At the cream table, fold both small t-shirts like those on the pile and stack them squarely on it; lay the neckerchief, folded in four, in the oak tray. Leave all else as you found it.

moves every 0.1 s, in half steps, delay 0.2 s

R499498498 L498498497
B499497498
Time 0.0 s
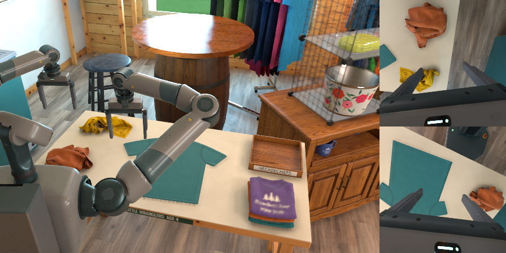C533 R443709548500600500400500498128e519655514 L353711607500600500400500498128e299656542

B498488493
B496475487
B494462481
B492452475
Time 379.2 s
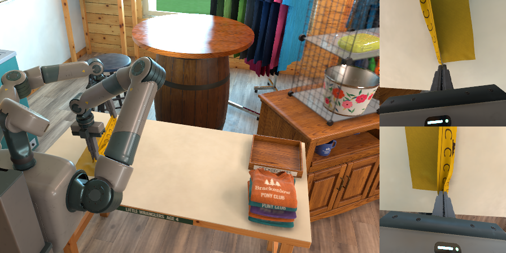C533 R406737546510599498597489478002e469626524 L412729618525597494406526521002e322667580

R474514502499500496500 L464522505497500487500
R475516504 L465524504497500487500
R475518504499500496500 L466526506497500487500
R475522504 L466528506497500487500
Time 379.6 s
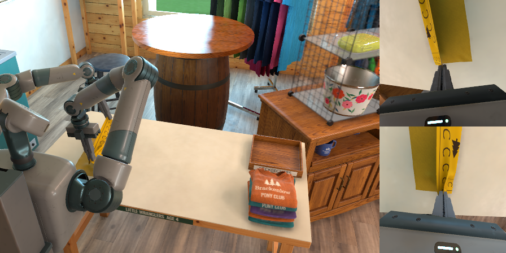C533 R401740547513599497597487478002e462627528 L406733619533594492408534521002e311672581

R477522503499500496500 L468530505497500487500
R477522503 L468530505497500487500
R478522502500500497500 L471532505497500487500
R481524502500500497500 L474532505497500487500
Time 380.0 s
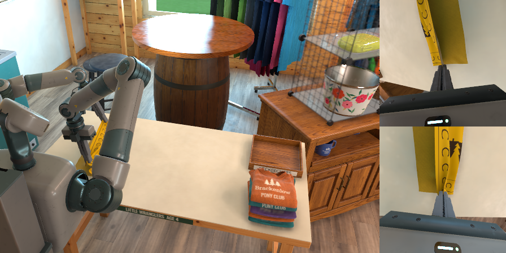C533 R396744548515599496596484478002e455629531 L400739621541591491411542520002e301678581

R481526502 L475534504497500487500
R484526502 L475534504497500490500
R484526502 L477534503497500490500
R486528501e474516515 L478536502497500490500
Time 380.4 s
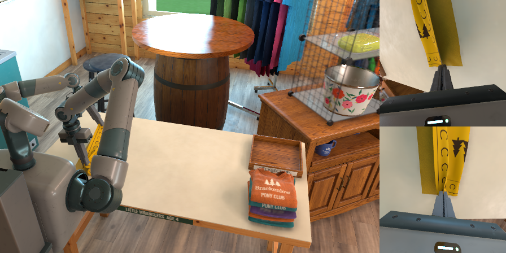C533 R393748549517598496596483478002e449632534 L395745622548587489415549520002e293685581

R486530501 L481538502499500488500
R487530500 L480538503499500488500
R490524500 L484532502498500491500e485526497
R494518499 L488524501e490520497
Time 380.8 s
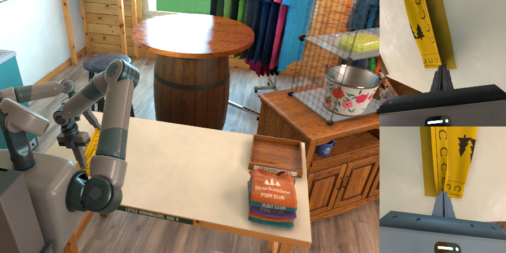C533 R390753550517598496596483478002e444634537 L391752623553584488418555519002e288692580

R496510498 L496514501500500497500e497512500
hold
hold
L500498497
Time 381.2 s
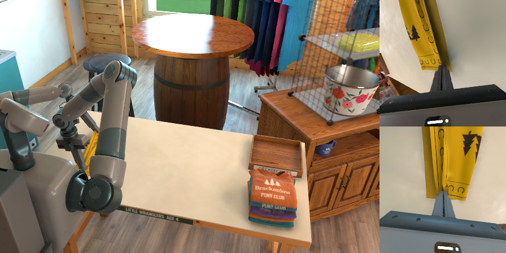C533 R388757550517599496596483478002e442636538 L389756623556582487420558519002e284696579

hold
hold
R503500498501500504500 L496498498501500504500
R503502500500500510511 L493500498502500509510
R500504503502500516500 L489502499505500519508
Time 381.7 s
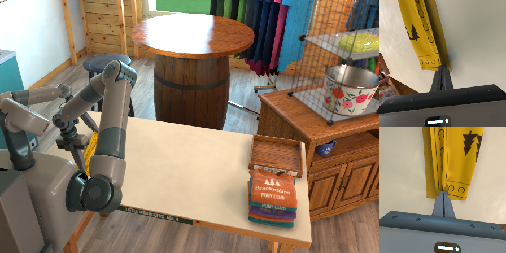C533 R388757550517599496596483478002e441636539 L389756623556582487420558519002e284696579

R492502503503500518519 L487502500506500528505
R487500503505500519500 L483500501509500534500
R481496502503500518513 L478498502508500537510
R477498503504500515500 L474500502508500537500
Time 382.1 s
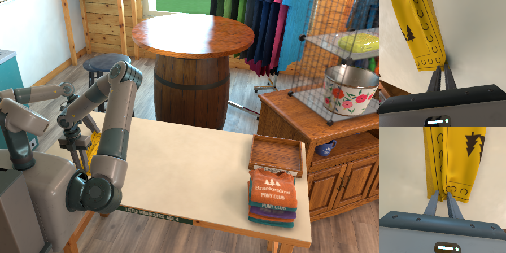C533 R388758551508600498597492478026e447637539 L387757623546588489414548520017e286693579

R475498504503500513503 L471500505507500535500
R471498505 L471498505506500528500
R468496505502500506500 L472496506506500521505
R468494505 L477494503504500515500
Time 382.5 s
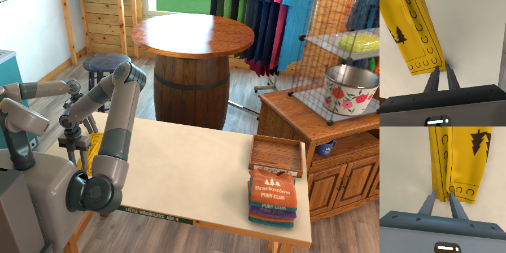C533 R384757551499600500598501478042e450638539 L382757624527596494406527522021e293685581

R472490504 L480490503504500512505
R480476503500500500500 L486474501
R486458501499500498503 L490458497501500504505e505474496
R493438501499500496500 L494438495e504468495
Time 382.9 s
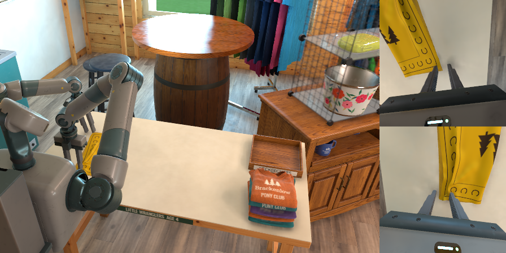C533 R378756553498600500597502478042e447638540 L377756625518598496404518522031e295682581

R497426500 L499428493500500503503e507462492
R509422498 L507424487e514462495
R519422498 L519422482500500503504
R533422500 L530420477501500504500
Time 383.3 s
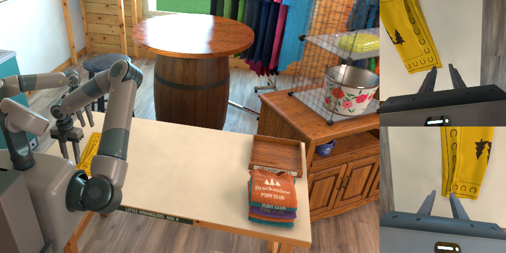C533 R377746553500600500598500478045e447635537 L376746625517599496404517522039e295676579

R540422499 L539420472
R540430499 L541428471501500504500
R534444499 L533444474
R522466498 L522464483
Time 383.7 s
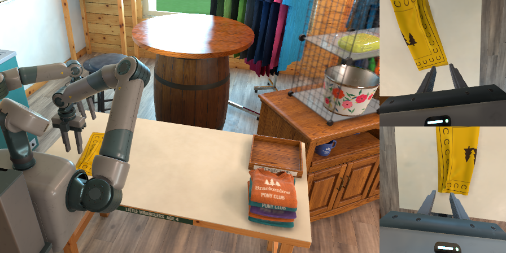C533 R382732553499600500598501478045e455629531 L382732621515599497404515522043e299668578

R512484499499500498500
hold
hold
R500500497
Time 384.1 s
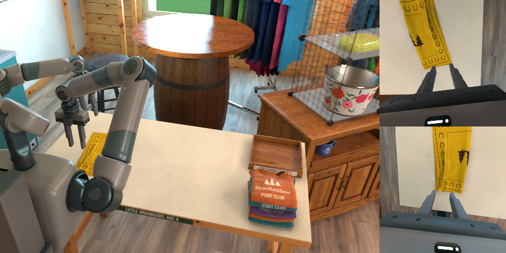C533 R386727553500600500598500478045e460627528 L385727619513599497403514522043e303664578

hold
hold
R502500496 L503498498
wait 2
R503498498 L503498498
hold
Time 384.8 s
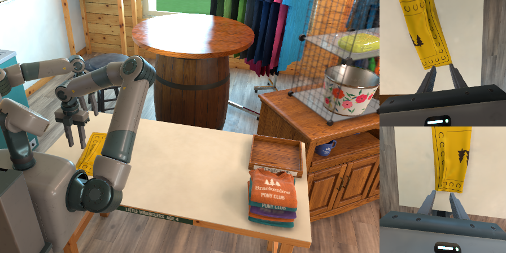C533 R386727553500600499598500478045e460627528 L385727619514599497403514522043e303664578

hold
hold
R501518502
R502540506500500500503
R505570509
